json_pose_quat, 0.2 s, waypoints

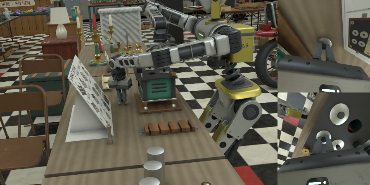R 306 -42 182, 0 0 -100, 71 70 0, 14. L 513 -20 24, -9 -15 -99, 87 -50 0, 13. Base. Camera 575 1597 596, -9 -94 -32, -99 11 -6
{"right": {"position": [0.306, -0.042, 0.182], "rotation": [0.001, -0.386, -0.922, 0.000], "gripper": 0.014}, "left": {"position": [0.513, -0.020, 0.024], "rotation": [0.042, 0.863, 0.498, -0.074], "gripper": 0.013}, "base": [0.000, 0.000, 0.000]}

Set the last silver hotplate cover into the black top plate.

{"right": {"position": [0.306, -0.043, 0.181], "gripper": 0.024}, "left": {"gripper": 0.000}}
